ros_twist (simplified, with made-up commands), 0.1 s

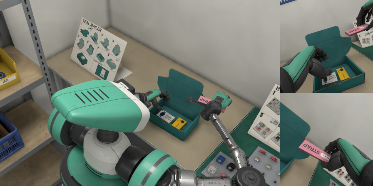R 601 -163 251, 42 5 -91, 90 8 42, 31, tips 15 24 124, 22 69 125, 3 71 125, -12 70 122, -28 67 109. L 508 73 178, 41 -42 -81, -90 -4 -44, 36, tips 15 -22 124, 21 -73 125, 4 -73 125, -12 -73 122, -28 -75 109. Base. Camera -379 -485 1269, 56 45 -70, 63 -77 0

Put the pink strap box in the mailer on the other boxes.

right_twist: {linear: {x: -0.090, y: 0.152, z: -0.122}, angular: {x: 0.00, y: 0.00, z: 0.00}}
right_gripper: {position: 0.016}
right_thumb: {thumb_x: 0.000, thumb_y: 0.000, thumb_z: 0.000}
right_index: {index_x: 0.000, index_y: 0.000, index_z: 0.000}
right_middle: {middle_x: 0.000, middle_y: 0.000, middle_z: 0.000}
right_ring: {ring_x: 0.000, ring_y: 0.000, ring_z: 0.000}
right_little: {little_x: 0.000, little_y: 0.000, little_z: 0.000}
left_twist: {linear: {x: 0.086, y: 0.179, z: -0.012}, angular: {x: -0.45, y: 0.52, z: 0.26}}
left_gripper: {position: 0.036}
left_thumb: {thumb_x: 0.000, thumb_y: 0.000, thumb_z: 0.000}
left_index: {index_x: 0.000, index_y: 0.000, index_z: 0.000}
left_middle: {middle_x: 0.000, middle_y: 0.000, middle_z: 0.000}
left_ring: {ring_x: 0.000, ring_y: 0.000, ring_z: 0.000}
left_little: {little_x: 0.000, little_y: 0.000, little_z: 0.000}
cmd_vel: {linear: {x: 0.000, y: 0.000}, angular: {z: 0.00}}
